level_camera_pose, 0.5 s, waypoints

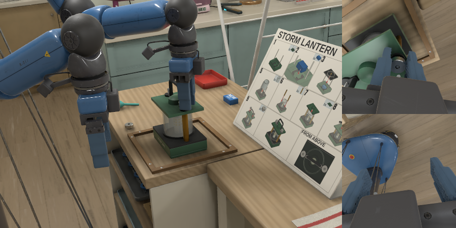R -165 379 721, 1 100 0, 10 0 -99, 94. L 10 395 963, 0 100 0, -33 0 -95, 25. Base. Camera 539, -3 40 92, 100 8 0
R459595430501600500510500401094 L503599491500600500467500405025 B500500500

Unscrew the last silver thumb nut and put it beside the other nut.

R459595430500600500510500401094 L501599489500600500404500474035 B500501500
